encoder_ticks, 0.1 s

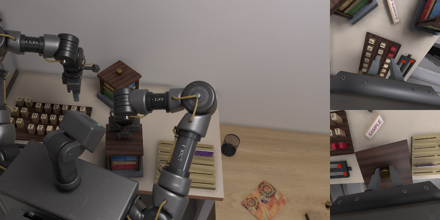R joints 123 4 -96 121 -70 13 4, 407 -2 174, 19 9 -98, 44 -90 0, 25. L joints 132 31 -120 110 -72 31 100, 490 249 201, 0 0 -100, -90 -43 0, 28. Torso joints 719. Base. Camera -323 -337 1266, 63 16 -76, 35 -93 10
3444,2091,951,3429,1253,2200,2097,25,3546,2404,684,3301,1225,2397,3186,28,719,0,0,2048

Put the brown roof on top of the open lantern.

3433,2087,945,3432,1255,2182,2103,0,3546,2404,684,3301,1225,2397,3186,28,719,0,0,2048
